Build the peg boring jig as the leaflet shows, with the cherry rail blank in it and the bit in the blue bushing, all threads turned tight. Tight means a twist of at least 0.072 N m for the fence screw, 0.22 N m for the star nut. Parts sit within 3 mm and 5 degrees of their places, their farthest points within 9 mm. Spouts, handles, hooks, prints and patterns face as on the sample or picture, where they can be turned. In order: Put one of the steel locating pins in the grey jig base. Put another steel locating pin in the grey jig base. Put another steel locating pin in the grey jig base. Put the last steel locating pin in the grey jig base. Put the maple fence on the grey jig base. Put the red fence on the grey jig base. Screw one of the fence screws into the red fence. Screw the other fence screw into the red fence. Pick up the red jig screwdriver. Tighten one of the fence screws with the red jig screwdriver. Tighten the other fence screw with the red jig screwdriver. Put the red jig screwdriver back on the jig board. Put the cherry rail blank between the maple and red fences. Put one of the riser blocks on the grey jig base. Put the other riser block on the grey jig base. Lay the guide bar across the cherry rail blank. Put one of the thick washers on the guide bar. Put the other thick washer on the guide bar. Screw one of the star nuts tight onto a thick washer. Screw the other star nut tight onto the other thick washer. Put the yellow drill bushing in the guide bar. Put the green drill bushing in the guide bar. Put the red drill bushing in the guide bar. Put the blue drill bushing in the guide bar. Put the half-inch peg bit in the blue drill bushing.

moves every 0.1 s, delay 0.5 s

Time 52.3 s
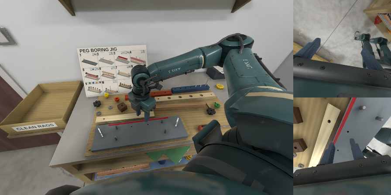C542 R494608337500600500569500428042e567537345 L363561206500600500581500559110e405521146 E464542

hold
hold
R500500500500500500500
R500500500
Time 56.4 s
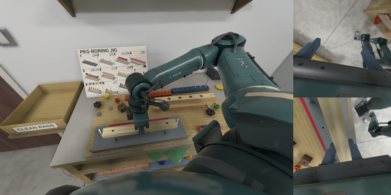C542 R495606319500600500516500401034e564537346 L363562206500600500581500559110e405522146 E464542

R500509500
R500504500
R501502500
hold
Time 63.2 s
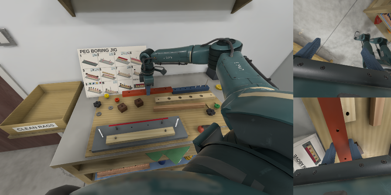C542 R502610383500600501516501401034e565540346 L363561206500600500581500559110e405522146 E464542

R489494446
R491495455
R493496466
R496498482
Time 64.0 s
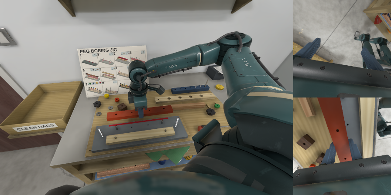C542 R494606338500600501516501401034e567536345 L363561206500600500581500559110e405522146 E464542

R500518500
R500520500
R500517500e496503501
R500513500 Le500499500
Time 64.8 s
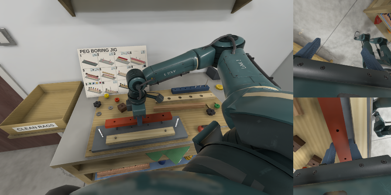C542 R493611333500600500516500401034e564538346 L363561206500600500581500559110e405522146 E464542

hold
R500504500
R500508500
R500510500
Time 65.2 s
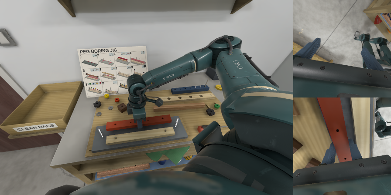C542 R493616333500600500516500401034e563539346 L363562206500600500581500559110e405522146 E464542

R500510500
R501511500
R501510500
R501507500
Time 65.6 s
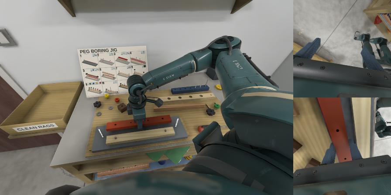C542 R493616333500600500516500401035e563539346 L363561206500600500581500559110e405522146 E464542

hold
hold
hold
R500502500
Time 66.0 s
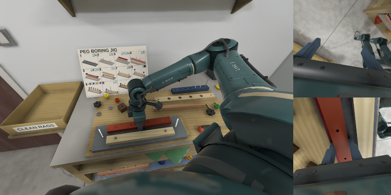C542 R493620333500600500516500401035e562541347 L363562206500600500581500559110e405522146 E464542

R500500500500500500510
R500500500500500500509
hold
hold
R500498500
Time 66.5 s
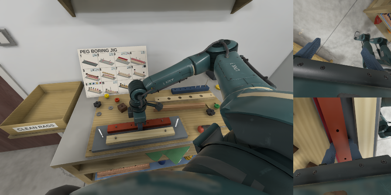C542 R493621333499600500516500401034e563542347 L363562206500600500581500559110e405522146 E464542

R501488501500499500500
R504478504500498500500
R516477514500496500500
R530484525500494500482
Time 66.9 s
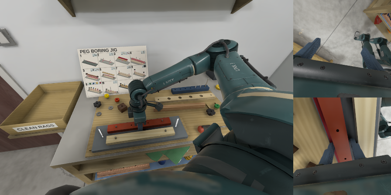C542 R493621333499600500516500401043e563542346 L363561206500600500581500559110e405522146 E464542

R539492532500493500500
R541497534500493500500
R541500534500493499500
R541500534500493499500
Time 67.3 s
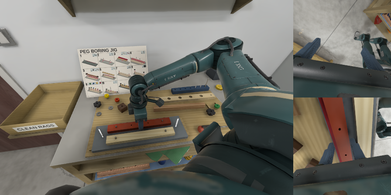C542 R494615334499600500518500402043e565540346 L363562206500600500581500559110e405522146 E464542

R542500535500494500500
R542500535500494500500
R541501534500493499500
R541500534500493499500
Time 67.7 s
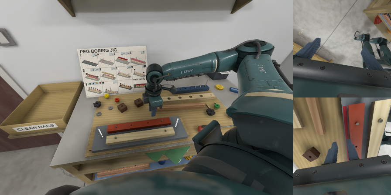C542 R510612347499600500528500404025e581540339 L363561206501600500581500559110e405522146 E464542

R541500534501494500500
R541500534501494500500
R541500534500493500500
R541500535500493499500
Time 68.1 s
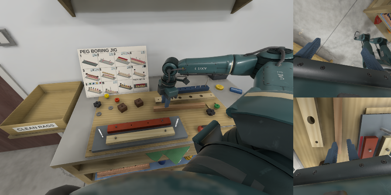C542 R528612362499600500537500407025e594543331 L363561206500600500581500559110e405522146 E464542

R541500535501493499500
R541500534501493500500
R541500534500493500500e493496507 Le500501500
R540500534500494500500
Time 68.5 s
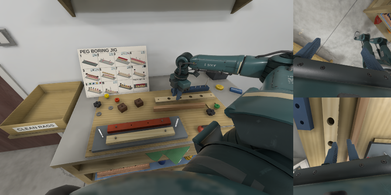C542 R545612377499600500545501411025e599544326 L363561206500600500581500559110e405522146 E464542

R540499535501494499500
R540501532500494499500
R533500527500494500500
R523500520501496500500
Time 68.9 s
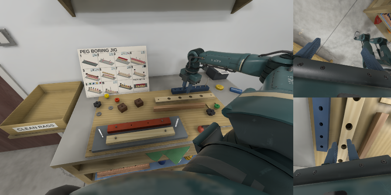C542 R563612391498600500554501416025e600545326 L363561206500600500581500559110e405522146 E464542

R512500511501498499500
hold
hold
hold
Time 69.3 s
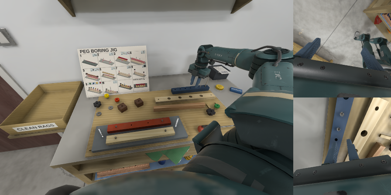C542 R579612405499600500561501421025e593543332 L363561206500600500581500559110e405522146 E464542

R501507500
R501514500
R500517500
R500514500
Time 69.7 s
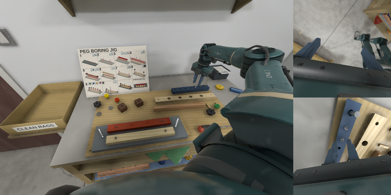C542 R584612409499600500563501422025e588544335 L363561206500600500581500559110e405522146 E464542

R500508500
hold
hold
R500500500500500500475
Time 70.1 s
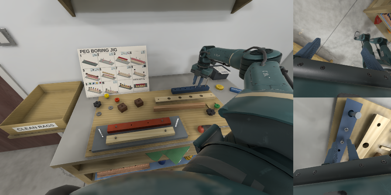C542 R584615409499600501563501422025e588545336 L363561206500600500581500559110e405522146 E464542

hold
hold
hold
hold
hold
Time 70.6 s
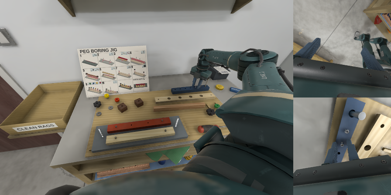C542 R584618409499600501563501422025e587546336 L363561206500600500581500559110e405522146 E464542

hold
hold
R500489500
R498478499
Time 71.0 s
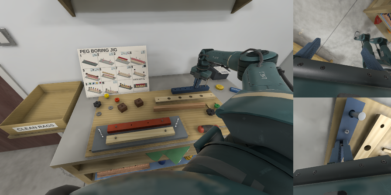C542 R584618409499600501563501422008e587546336 L363561206500600500581500559110e405522146 E464542

R489475491500496500500
R478479483500493500500
R467487475500491500500
R460495470500491500500
R457499467499490500500
R457499466499490501500
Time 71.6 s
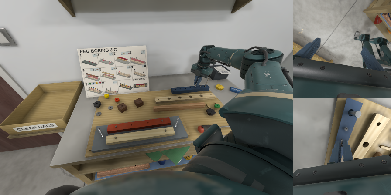C542 R583613409499600501563501423008e588545335 L363561206500600500581500559110e405522146 E464542

R457499466499491501500
R456500467499491500500
R456500467499491500500e498497501
R457499467500490501500e496496503
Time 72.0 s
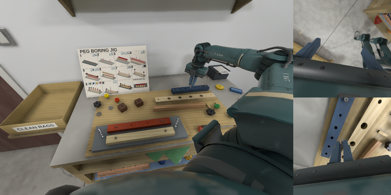C542 R569608398500600501573501432008e597543329 L363561206500600500581500559110e405522146 E464542

R457499467500490501500e493496505
R457499467499491500500e489495509
R456499467499491500500
R456499467500491501500
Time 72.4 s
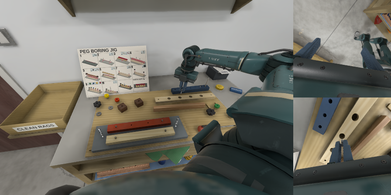C542 R551608384500600501582500442008e599544326 L363561206500600500581500559110e405522146 E464542

R457499467500491501500
R458499467500491500500
R457499467499490500500e469492519
R456499467499490500500e466490519
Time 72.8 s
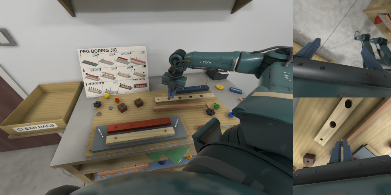C542 R533607369500600501589500454008e596542329 L363561206500600500581500559110e405522146 E464542

R457499467500491501500e464491517
R457499467500491501500e460493516 Le500499500
R457498468500491500500e455492515
R458499469500491500500
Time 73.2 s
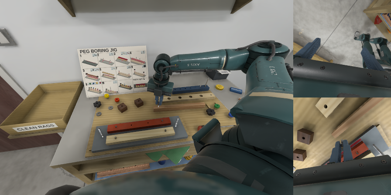C542 R514607355500600501594500467008e588540336 L363561206500600500581500559110e405522146 E464542

R467502474500493500500
R477503482499495501500
R488502491499497501500
hold
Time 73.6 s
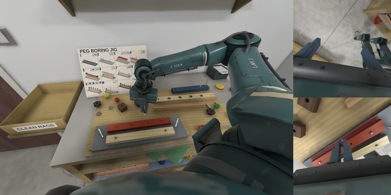C542 R496606341500600501598500480008e572536343 L363561206500600500581500559110e405522146 E464542

hold
hold
R501507500
R500513500
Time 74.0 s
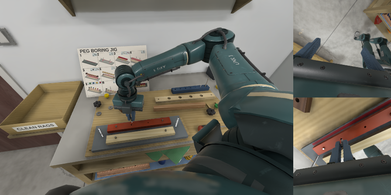C542 R484607332500600500599500489008e556534347 L363561206500600500581500559110e405522146 E464542

R500513500
R500510501
hold
R500502500
hold
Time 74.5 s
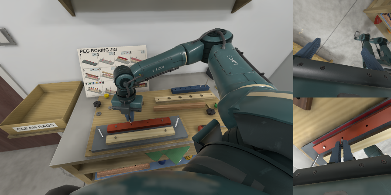C542 R483607331499600500599501490008e554535347 L363561206500600500581500559110e405522146 E464542

hold
hold
R500505500
R500510500
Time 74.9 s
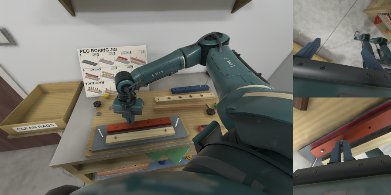C542 R483612331500600500599500490008e554537348 L363561206500600500581500559110e405522146 E464542

R500512500
R500510500
R500506500
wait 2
R500502500500523500500
